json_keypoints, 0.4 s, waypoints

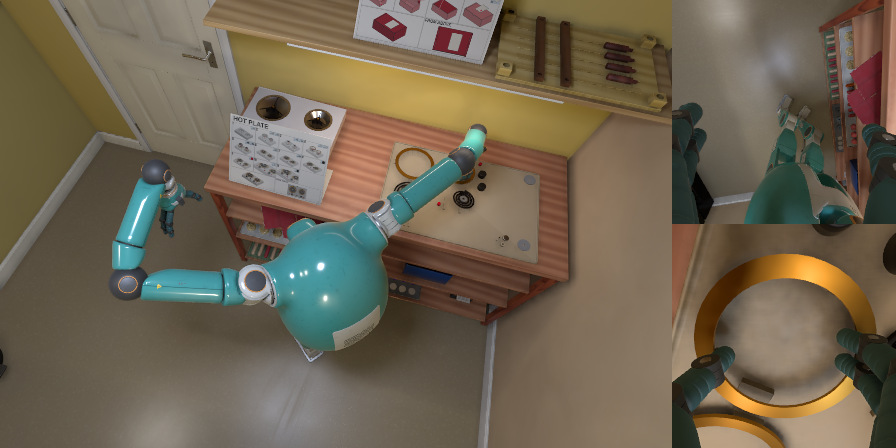R 166 -794 908, -2 0 -100, -96 27 2, 84, tips 0 -50 146, 12 51 147, -12 51 147. L 358 320 1198, 0 0 -100, 47 -88 0, 126, tips 0 75 145, 12 -74 147, -12 -74 147. Base. Camera -398 248 2313, 38 -27 -89, -52 -85 3
{"right": {"points": [167.7, -793.8, 1028.0, 215.6, -807.9, 907.1, 115.6, -779.8, 908.9], "thumb": [0.0, -50.1, 145.9], "index": [11.5, 50.7, 147.0], "middle": [-11.5, 51.0, 147.0]}, "left": {"points": [358.1, 320.4, 1317.6, 392.5, 255.9, 1197.6, 323.2, 384.5, 1197.5], "thumb": [0.0, 75.1, 145.4], "index": [11.5, -74.0, 146.6], "middle": [-11.5, -74.0, 146.6]}, "base": [0.0, 0.0, 0.000]}

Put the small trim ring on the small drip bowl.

{"right": {"points": [167.5, -793.7, 1033.3, 233.4, -813.0, 912.1, 97.1, -774.7, 914.6], "thumb": [0.0, -73.0, 141.4], "index": [11.5, 66.7, 144.0], "middle": [-11.5, 66.2, 144.5]}, "left": {"points": [358.1, 320.5, 1317.5, 392.5, 256.0, 1197.6, 323.2, 384.6, 1197.5]}, "base": [0.1, 0.0, 0.000]}
